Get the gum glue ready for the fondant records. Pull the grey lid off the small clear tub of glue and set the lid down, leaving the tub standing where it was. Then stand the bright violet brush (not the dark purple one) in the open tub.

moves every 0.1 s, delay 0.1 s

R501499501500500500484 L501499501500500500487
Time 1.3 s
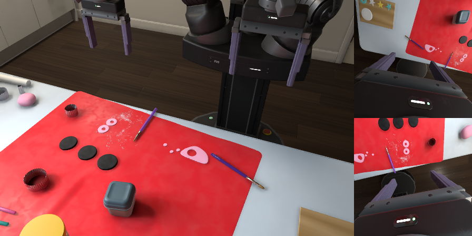C542 R446610451500600500407500537110e485514521 L541589382500600500407500537110e592516450

R501502493496497499500 L495502499498502501500
R500506482491492498500 L486507495496504503500
R498510473488489498500 L477511492495506504500
R497513464486488498500 L470515489494506505500
R497515460485488498500 L466516488494506505500
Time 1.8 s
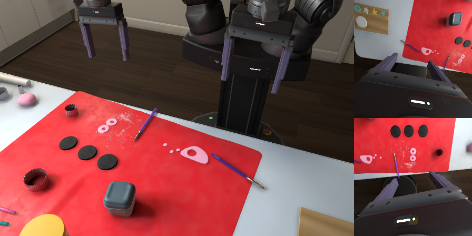C542 R446614440505599484403508522094e482515517 L531594379495600493410498544097e588518449

R497515459485489498500 L466516488494506505500
R497515460486489498500 L466517488494506505500
R498515460485488498500 L466517489494507505500
R499515460485488498500 L466517488494507505500
R499515460485489498500 L466516488494506505500
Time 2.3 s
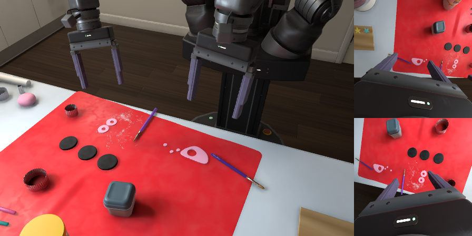C542 R444623417516591461401516497094e473521507 L512604372485598484417496555097e578523445

R500515460485489498500 L467517488494506505500
R500515460485488498500 L467518489494506505500
R500515461486488498500 L467518488493506505500
R501516461486489498500 L467518488493506505500
R502516462485489497500 L467518489494507505500
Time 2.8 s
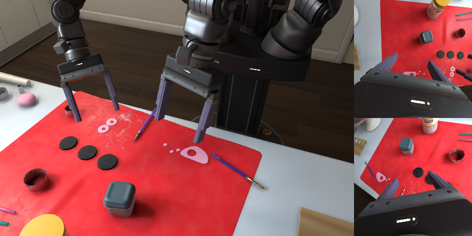C542 R443633395530578445406516471094e459536496 L493614365475594476424497565097e569532440

R503516462485489497500 L468519488494507506500
R503517463485489498500 L468520488494506506500
R505518464485488498500 L469520488494506505500
R506519465485488498500 L471522489494506505500
R508520467486489498500 L473523489494506505500
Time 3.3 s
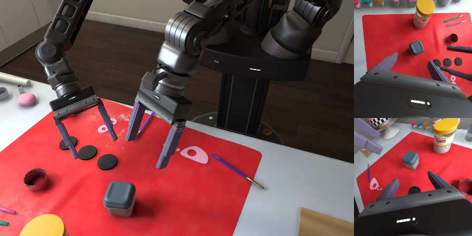C542 R445643375548560435416509446094e448563485 L475626359464589470433498574097e560545434

R510518474486489497500 L478521490494506505500
R510514482486489497500 L485517493493507505500
R507508491489492498500 L492510496495505504500
R505502497
hold
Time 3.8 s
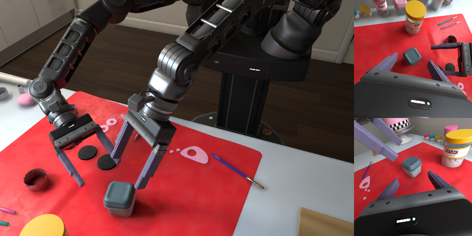C542 R449650366561545434426500432094e449585476 L467635355456583467440500580097e558551431

R501499501
hold
hold
hold
R502497501 L502499501
hold
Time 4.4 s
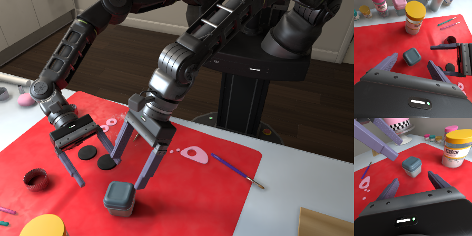C542 R449650366560545434426500433094e449584476 L467634355456583467440500580097e558551431

R502498501 L502498501
hold
hold
R509507492 L497509497
R516515483 L493519493
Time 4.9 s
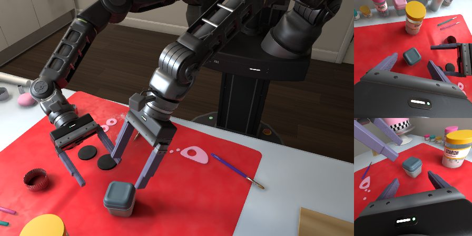C542 R450651365560544434426500433094e450585475 L467636355456583467440500580097e558553431

R520518478 L491524491
R520514478 L491521492499501501500
R519510480 L492518494
R517506483500500501460 L494516495500500501460
R513503488500500501460 L495512497500500501460
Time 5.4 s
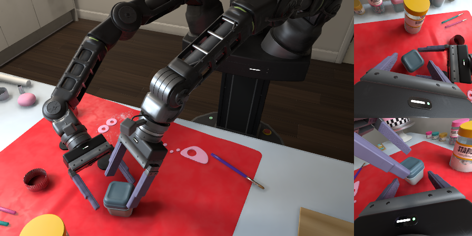C542 R460658353561545434426500432094e458595466 L462648350455583467440500580097e553569428

R509501492499501500460 L498507498499500500460
R505500496 L499502500
R502499500500500500500 L500499501500500501460
L502499500500500501460
L502499500500500500490
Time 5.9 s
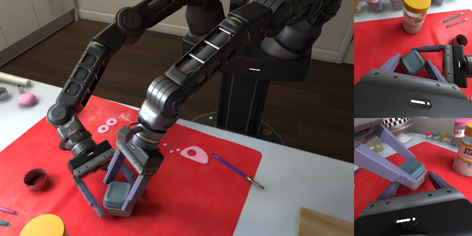C542 R462659350560544434426500433086e460596464 L460650349455583467440500580081e552572427

R502499501500500500460 L502499501500500500490
R502499501500500500460 L502499501500500500490
R502499501500500500490
R502499502500500500490
R502499502500500500490
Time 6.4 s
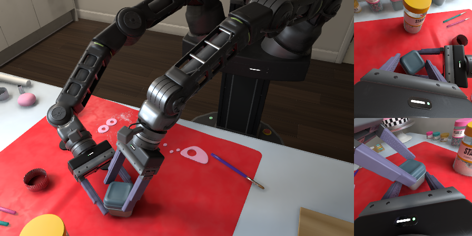C542 R462659350560544434426500433074e460596464 L461650349455583467441500580081e552572427

hold
hold
L501496501
L501492501
R501499501 L501486500
R501499501500500501520 L502485501
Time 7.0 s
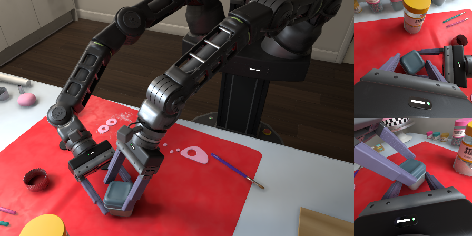C542 R462659350560544434426500433074e460596464 L460648349455583467440500580081e553571428

L502484501
R501498501 L501485501
L501490501
hold
L502499501
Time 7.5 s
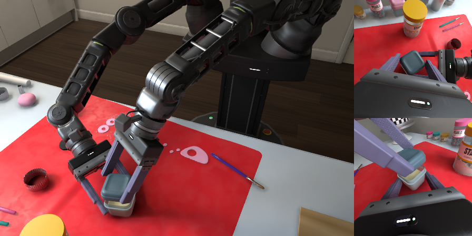C542 R462659350560544434426500433085e459596464 L460641349455583467440500580081e553568428

hold
hold
hold
R491494513 L513498506
R481489525501501500500 L524497511
R481484528503505500500 L529495515
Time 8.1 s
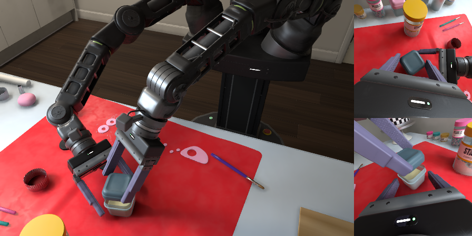C542 R459658354560545434426500433094e455591469 L464641351455583467440500580081e557558429

R488484527506508501500 L529498516
R493483529508511502460 L531501515
R498483535510513502460 L534506516
R504484541511514502460 L533513516
R509486544512514502500 L524525512
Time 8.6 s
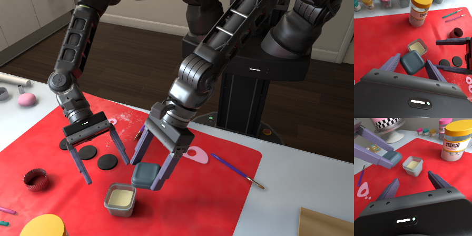C542 R453649371544556430414506450093e447562489 L480643359455583467441500580081e567542431

R511488544512514501460 L514534506
R513490544512514501460 L507534503
R515491544512514502460 L503526501
R516492544512514502500 L501517501
R518493543512514501500 L500509501500500500520
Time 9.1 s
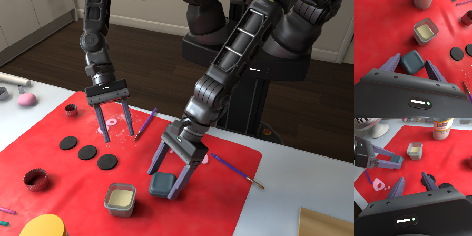C542 R459643396522572434403510479049e458535503 L486659362455583467441500580081e566548427

R519495544512514501500 L501503500
R518496542512514502500
R515497532509511502500
R512498524507508501500
R510500522507507500500
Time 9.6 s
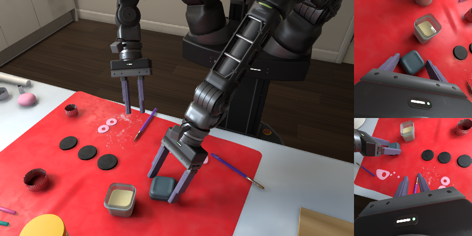C542 R467641417504584445401508506030e477519508 L486661362455583467441500580093e565549427

R509499521506506501500
R509500519506506501500
R508502518505506501500e516493500 L501499501
R507502517505506501500e514494500
R508502517506506501500e516494499
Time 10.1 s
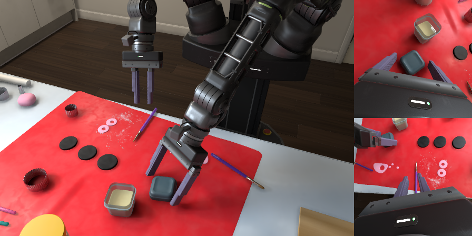C542 R471641427497588453402506519030e487514510 L486661362455583467440500580101e565549427

R508502517506507501500e519494497
R507506517508510502500e527494486
R507510517510513502500e533494477
R504506511506509502500e524497482
R502501504502503501500e509499493
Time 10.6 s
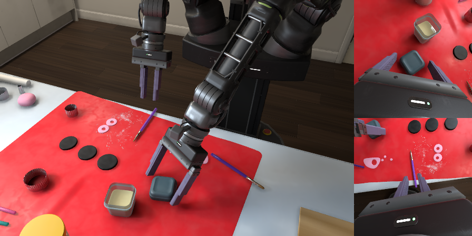C542 R475645436488594467407501536030e500511503 L486661362455583467440500580101e565549427

Re501500498
hold
R500501500 L501497501
R499510498 L503488502
R499520496 L506477504
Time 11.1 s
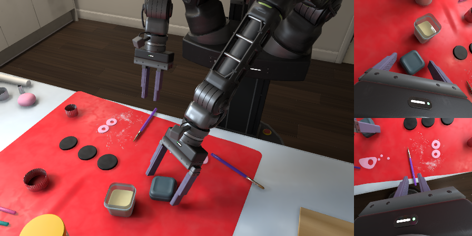C542 R475646436487594468407500537030e499512500 L486660362455583467440500580101e566548427

R499525496 L510468505
R499525497 L514464505
R500523499 L520466504
R501519500499500500470 L526469504500500500500
R501512500 L531474503
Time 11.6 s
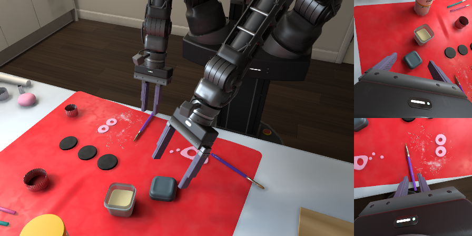C542 R474660434487594469407500537030e497518484 L493643364455583467440500580101e576533432

R501507500 L534479502
R501502500500500500500 L531485502
R500500501 L524490502
L514495501
hold
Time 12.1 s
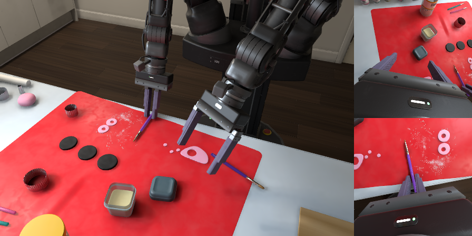C542 R474662434487594468407500537009e496519482 L509634365455583467440500580101e589526435

hold
L500500501
hold
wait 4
L499499501
hold
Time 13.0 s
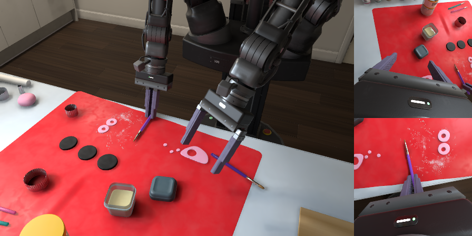C542 R474662434487594468407500537008e496519482 L509634365455583467440500580101e588526435

hold
L501499500
hold
R500494501
R500484501
R502473497501503497500
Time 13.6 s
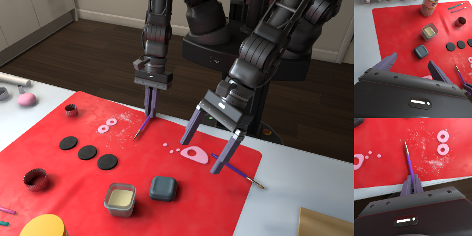C542 R474659434487594468407500537008e497517486 L509634365455583467440500580101e588526435

R503464491502508491500
R504462484502510487500
R505465476502511486500
R506469469502511486500
R507473464502511485500
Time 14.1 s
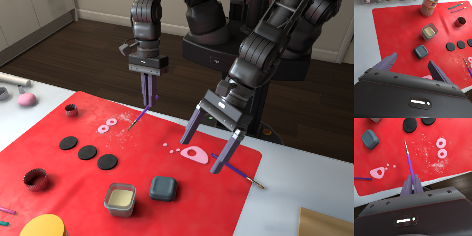C542 R476641423503596473417517554008e490515499 L509634365455583467440500580101e588526435

R507477462502511485500
R507479461502511485500
R507481460501511486500
R507483459501511486500
R506485458501511486500
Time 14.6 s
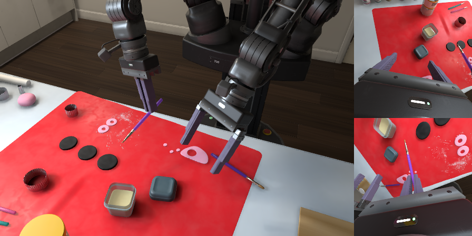C542 R479630401524594474438535571008e488520485 L509634365455583467440500580101e588526435

R505486458501511486500
R504488457501511486500
R503489457501511486500
R503491457501511486500
R501494457501511486500
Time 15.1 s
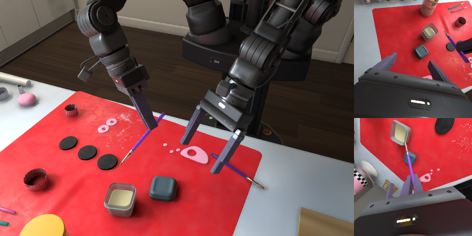C542 R481623377542586471465545582008e485534468 L509634365455583467440500580101e588526435

R498498463501511486500
R496501473501511486500
R496502484501509489500
R498501494500505494500
hold
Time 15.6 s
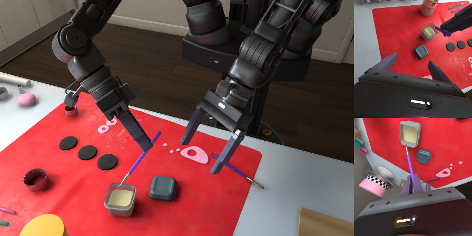C542 R480624363555576466489547588008e479548460 L509634365455583467440500580101e588526435

hold
hold
R498511499500500501500
R495523497
R493527495
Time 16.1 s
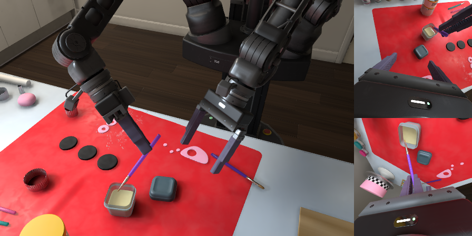C542 R479629363554577466489547588008e479551458 L509634365455583467440500580101e588526435

R492525495
R493522496
R495517496499500501526
R496511497
R498507499
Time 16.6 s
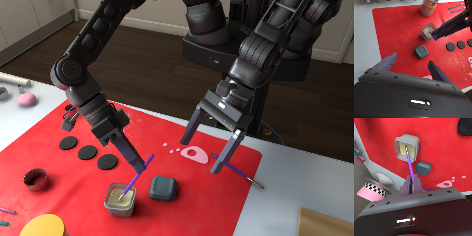C542 R475640360554577465489547587008e476561455 L509634365455583467440500580101e588526435

hold
hold
hold
hold
hold
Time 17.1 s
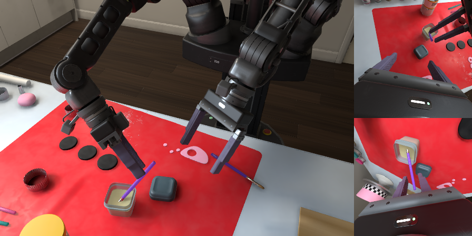C542 R475641360554577465489548587034e476562455 L509634365455583467440500580101e588526435

hold
R494493503
R487486507
R484478513
R485471518
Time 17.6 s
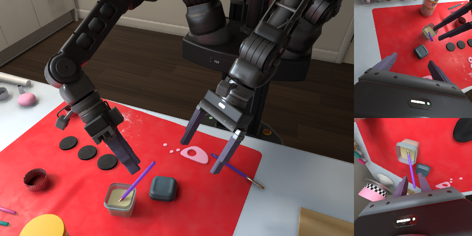C542 R470636363554577465489548587034e474559457 L509634365455583467440500580101e588526435

R489468521
R493468522
R497471521501500500500
R499477517
R500487510
